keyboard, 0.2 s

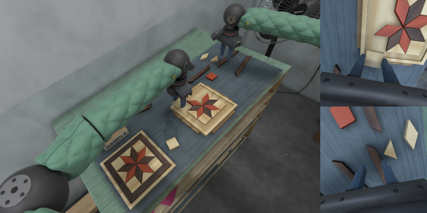R 268 595 759, 0 100 0, -52 0 86, 39. L 7 581 464, 0 100 -1, 58 0 -81, 40. Camera 668, -10 79 60, 99 13 0

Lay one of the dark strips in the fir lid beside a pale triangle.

R> d11 w18 q6 L> d21 f13 w8 q4 x9
